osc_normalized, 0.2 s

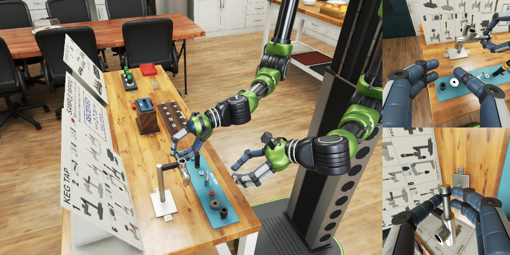R 598 76 154, 67 5 -74, -74 -2 -67, 13, tips 0 -15 145, 12 16 147, -12 13 147. L 472 250 199, 82 -23 -53, -27 -96 0, 23, tips 0 21 146, 12 -20 146, -12 -20 146. Base. Camera 738 747 735, -22 -79 -57, -96 28 -1

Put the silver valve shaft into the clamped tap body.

[0.000, 0.000, 0.000, 0.000, 0.005, 0.000, 1.00, 0.000, 0.047, -0.018, 0.000, -0.030, -0.011, 0.000, -0.034, -0.013, 0.000, 0.000, 0.000, 0.000, 0.000, 0.000, 0.63, 0.000, 0.000, 0.000, 0.000, 0.000, 0.000, 0.000, 0.000, 0.000, 0.000, 0.000, 0.000]
